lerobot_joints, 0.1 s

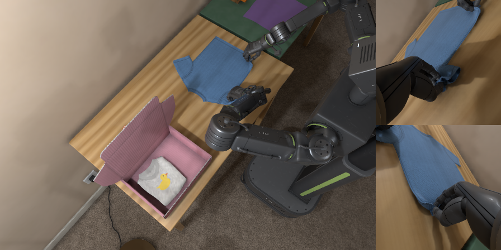R joints 107 54 -124 117 -115 35 -141, 495 -156 12, 0 0 -100, 79 61 0, 0, tips 15 40 99, 18 52 104, 3 53 104, -10 53 102, -23 54 92. L joints 108 34 -125 133 42 -63 100, 423 68 11, 0 0 -100, -96 27 0, 0, tips 14 -41 98, 17 -51 104, 4 -50 103, -10 -52 102, -23 -54 92. Torso joints 559. Base. Camera 194 657 1116, 27 -29 -92, -78 -62 -4
{"right_j1.pos": 106.8, "right_j2.pos": 54.0, "right_j3.pos": -124.3, "right_j4.pos": 117.2, "right_j5.pos": -115.1, "right_j6.pos": 34.7, "right_j7.pos": -140.8, "right_grip.pos": 0, "right_thumb_x.pos": 14.9, "right_thumb_y.pos": 40.4, "right_thumb_z.pos": 98.7, "right_index_x.pos": 17.7, "right_index_y.pos": 52.1, "right_index_z.pos": 104.1, "right_middle_x.pos": 3.5, "right_middle_y.pos": 52.8, "right_middle_z.pos": 103.6, "right_ring_x.pos": -10.2, "right_ring_y.pos": 52.5, "right_ring_z.pos": 102.3, "right_little_x.pos": -23.4, "right_little_y.pos": 54.2, "right_little_z.pos": 91.8, "left_j1.pos": 108.1, "left_j2.pos": 34.4, "left_j3.pos": -124.8, "left_j4.pos": 133.3, "left_j5.pos": 42.3, "left_j6.pos": -62.6, "left_j7.pos": 100.2, "left_grip.pos": 0, "left_thumb_x.pos": 14.2, "left_thumb_y.pos": -40.8, "left_thumb_z.pos": 98.3, "left_index_x.pos": 16.8, "left_index_y.pos": -51.4, "left_index_z.pos": 103.6, "left_middle_x.pos": 3.5, "left_middle_y.pos": -50.3, "left_middle_z.pos": 102.6, "left_ring_x.pos": -10.1, "left_ring_y.pos": -52.3, "left_ring_z.pos": 102.1, "left_little_x.pos": -23.5, "left_little_y.pos": -53.9, "left_little_z.pos": 92.0, "t1.pos": 559.5, "forward.pos": 0.0, "left.pos": 0.0, "turn_left.pos": 0.0}

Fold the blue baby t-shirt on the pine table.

{"right_j1.pos": 106.4, "right_j2.pos": 53.2, "right_j3.pos": -124.3, "right_j4.pos": 116.4, "right_j5.pos": -114.7, "right_j6.pos": 34.6, "right_j7.pos": -140.9, "right_grip.pos": 0, "right_thumb_x.pos": 14.9, "right_thumb_y.pos": 47.4, "right_thumb_z.pos": 96.6, "right_index_x.pos": 16.7, "right_index_y.pos": 42.1, "right_index_z.pos": 101.1, "right_middle_x.pos": 3.6, "right_middle_y.pos": 47.9, "right_middle_z.pos": 101.7, "right_ring_x.pos": -10.2, "right_ring_y.pos": 48.5, "right_ring_z.pos": 102.3, "right_little_x.pos": -23.4, "right_little_y.pos": 51.1, "right_little_z.pos": 91.8, "left_j1.pos": 107.7, "left_j2.pos": 33.9, "left_j3.pos": -124.8, "left_j4.pos": 132.3, "left_j5.pos": 42.5, "left_j6.pos": -62.1, "left_j7.pos": 99.9, "left_grip.pos": 0, "left_thumb_x.pos": 15.2, "left_thumb_y.pos": -46.8, "left_thumb_z.pos": 96.3, "left_index_x.pos": 16.6, "left_index_y.pos": -41.0, "left_index_z.pos": 100.0, "left_middle_x.pos": 3.5, "left_middle_y.pos": -47.3, "left_middle_z.pos": 102.7, "left_ring_x.pos": -10.2, "left_ring_y.pos": -48.3, "left_ring_z.pos": 102.1, "left_little_x.pos": -23.5, "left_little_y.pos": -50.9, "left_little_z.pos": 92.1, "t1.pos": 559.0, "forward.pos": 0.0, "left.pos": 0.1, "turn_left.pos": 0.0}
